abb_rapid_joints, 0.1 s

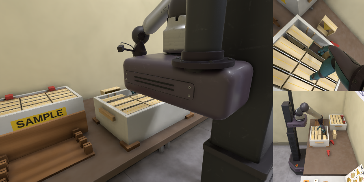R joints 67 58 60 129 91 -43 -123, 355 -61 930, -47 1 -88, 88 -1 -47, 90, tips 15 -5 124, 24 99 125, 7 100 125, -10 40 66, -21 39 60. Torso joints 796. Base. Camera -186 383 1145, 75 -59 -31, -63 -78 -5
MoveAbsJ [66.6,57.6,59.8,128.7,91.4,-42.7,-123.2], vmax, fine, tool0;
g_MoveTo 89.9;
Set_thumb [14.8,-5.5,124.5];
Set_index [23.5,99.2,125.3];
Set_middle [6.7,99.6,125.2];
Set_ring [-9.7,40.2,66.0];
Set_little [-21.1,38.9,59.8];
Set_torso [796.5];
Set_base [0.0,0.0,0.0];

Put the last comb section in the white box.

MoveAbsJ [67.8,56.0,63.2,127.9,95.7,-44.2,-126.2], vmax, fine, tool0;
g_MoveTo 68.7;
Set_thumb [14.8,6.0,124.5];
Set_index [23.5,87.2,125.3];
Set_middle [6.7,87.5,125.2];
Set_ring [-9.7,40.0,65.8];
Set_little [-20.9,38.8,59.8];
Set_base [-0.1,0.0,0.0];
